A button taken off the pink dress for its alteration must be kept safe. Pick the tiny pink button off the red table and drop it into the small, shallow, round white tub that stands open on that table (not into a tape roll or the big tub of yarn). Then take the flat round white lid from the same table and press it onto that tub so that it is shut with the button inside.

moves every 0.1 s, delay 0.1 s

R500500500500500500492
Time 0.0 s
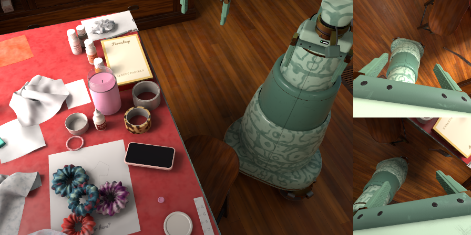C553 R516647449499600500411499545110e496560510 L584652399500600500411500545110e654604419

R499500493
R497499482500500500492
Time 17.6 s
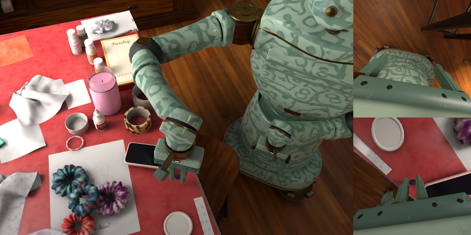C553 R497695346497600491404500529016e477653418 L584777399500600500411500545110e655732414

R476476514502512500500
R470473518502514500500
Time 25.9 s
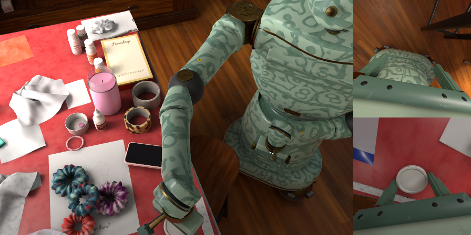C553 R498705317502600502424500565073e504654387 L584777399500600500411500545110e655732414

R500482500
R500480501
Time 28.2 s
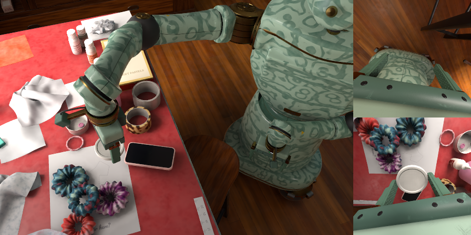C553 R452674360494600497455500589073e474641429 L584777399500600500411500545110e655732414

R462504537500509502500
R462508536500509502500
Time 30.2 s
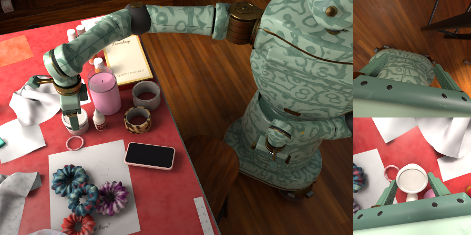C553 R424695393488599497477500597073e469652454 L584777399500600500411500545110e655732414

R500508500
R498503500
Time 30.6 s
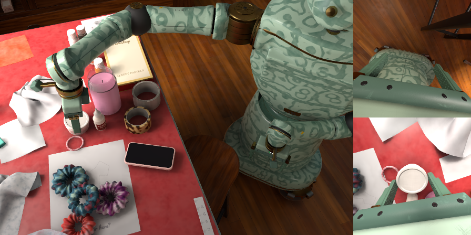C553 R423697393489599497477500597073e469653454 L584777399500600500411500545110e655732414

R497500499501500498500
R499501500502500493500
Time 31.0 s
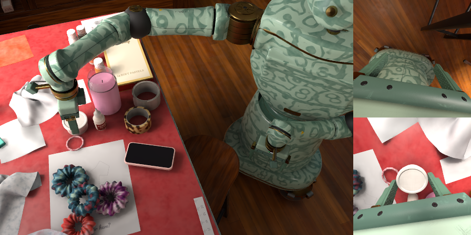C553 R422698392497600499477500597073e469652448 L584777399500600500411500545110e655732414

R501501501502500493500
R501500500
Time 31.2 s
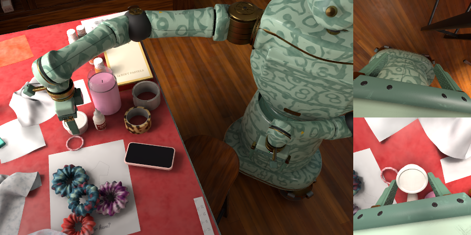C553 R422698392503600500477500597073e469652445 L584777399500600500411500545110e655732414

hold
hold
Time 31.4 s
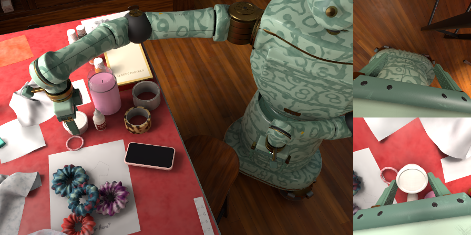C553 R422698392503600501477500597073e469652445 L584777399500600500411500545110e655732414

hold
R500503500
R500507500
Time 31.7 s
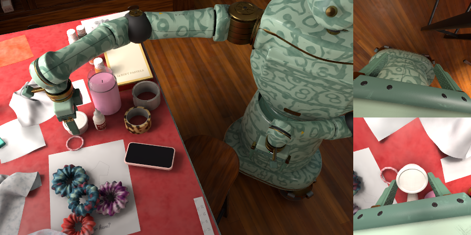C553 R422698392503600501477500597073e469653445 L584777399500600500411500545110e655732414

R500508500
R500511500
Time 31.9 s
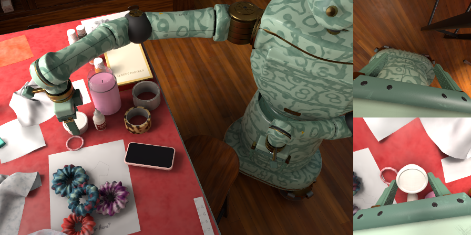C553 R422699392503600500477500597073e469653445 L584777399500600500411500545110e655732414

hold
R500509501
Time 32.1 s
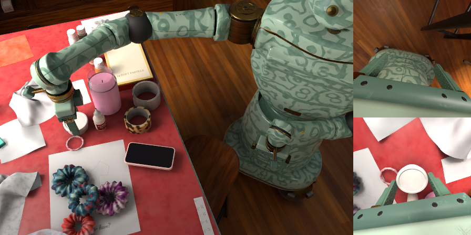C553 R422699392503600500477500597073e469653444 L584777399500600500411500545110e655732414

R500504501
R500498501
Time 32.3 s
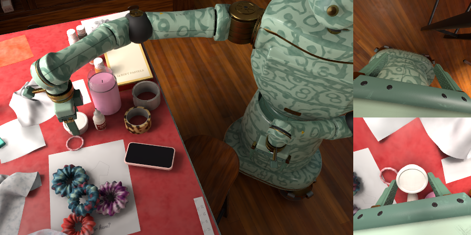C553 R422699392503600500477500597073e469653445 L584777399500600500411500545110e655732414

R500494500
R501490500
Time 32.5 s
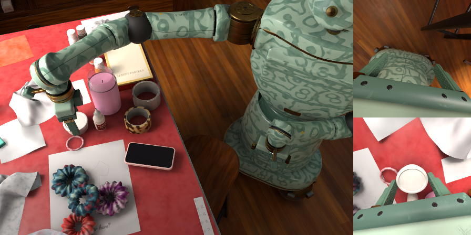C553 R422699392503600501477500597073e469652444 L584777399500600500411500545110e655732414

R501492500
hold
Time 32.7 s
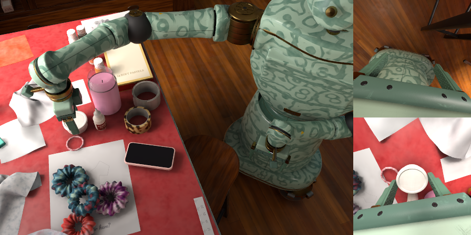C553 R422697392503600501477500597073e469652444 L584777399500600500411500545110e655732414

R500499500
hold
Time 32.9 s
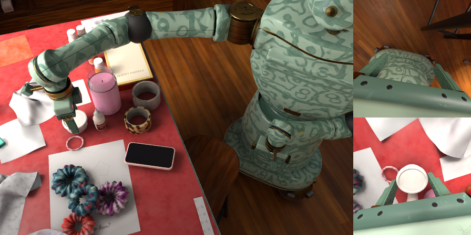C553 R422696392503600501477500597073e469652444 L584777399500600500411500545110e655732414

hold
R501503501
R501506501
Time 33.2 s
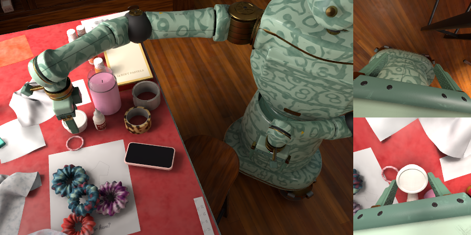C553 R422696392503600501477500597073e469652444 L584777399500600500411500545110e655732414

R500506500
R500504500500500499514
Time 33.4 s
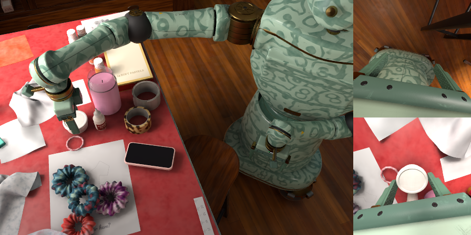C553 R422698392503600501477500597073e469653445 L584777399500600500411500545110e655732414

hold
hold
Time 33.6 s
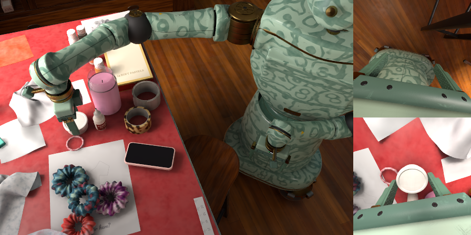C553 R422699392504600501477500597087e469653444 L584777399500600500411500545110e655732414

hold
R501497500
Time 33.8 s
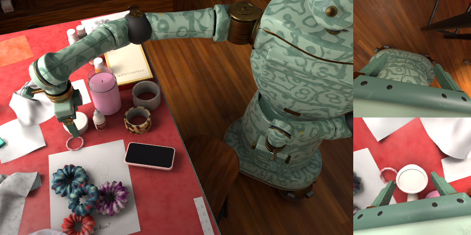C553 R422699392504600501477500597087e469653444 L584777399500600500411500545110e655732414

R501488500
R500477501
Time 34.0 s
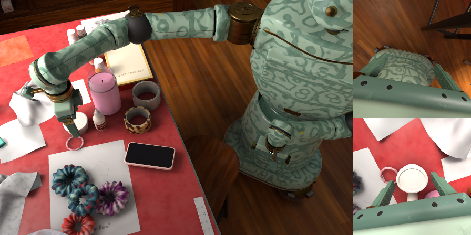C553 R423697392504600501477500597087e469652444 L584777399500600500411500545110e655732414

R500466501
R500461500
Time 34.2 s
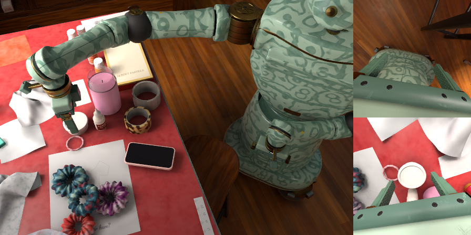C553 R422690392504600500477501597087e469649443 L584777399500600500411500545110e655732414

R500463500
R500469500
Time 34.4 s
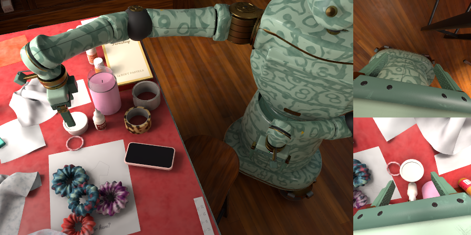C553 R422682392504600500477501597087e470645441 L584777399500600500411500545110e655732414

R500475501501500501500
R501481500
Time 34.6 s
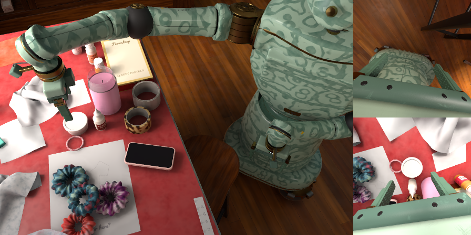C553 R422677392504600501477500597087e471643439 L584777399500600500411500545110e655732414

R501489500
hold
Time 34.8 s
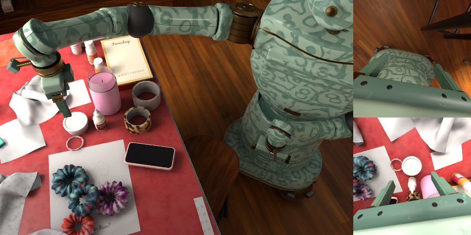C553 R422674392504600501477500597087e471641438 L584777399500600500411500545110e655732414

hold
hold
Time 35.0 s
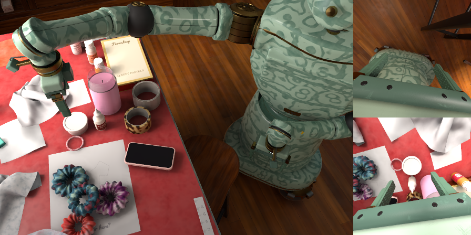C553 R422674392504600501477500597087e471641438 L584777399500600500411500545110e655732414

hold
hold
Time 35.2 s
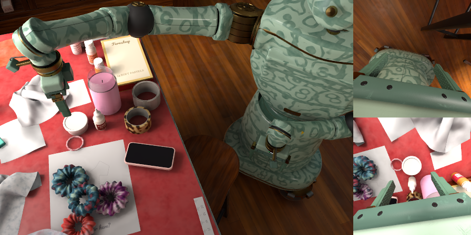C553 R422674392504600501477500597087e471641438 L584777399500600500411500545110e655732414

hold
hold
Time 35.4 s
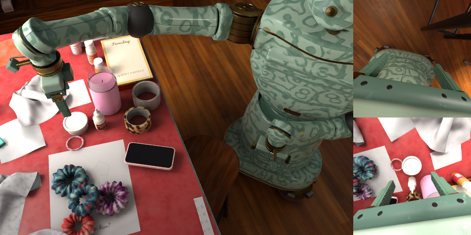C553 R422674392504600501477500597087e471641438 L584777399500600500411500545110e655732414

hold
hold
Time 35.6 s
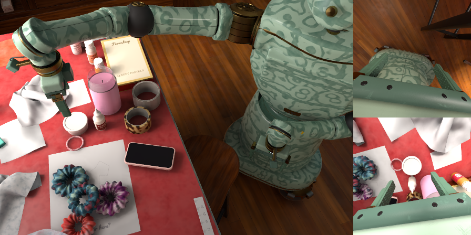C553 R422674392504600501477500597087e471641438 L584777399500600500411500545110e655732414

done
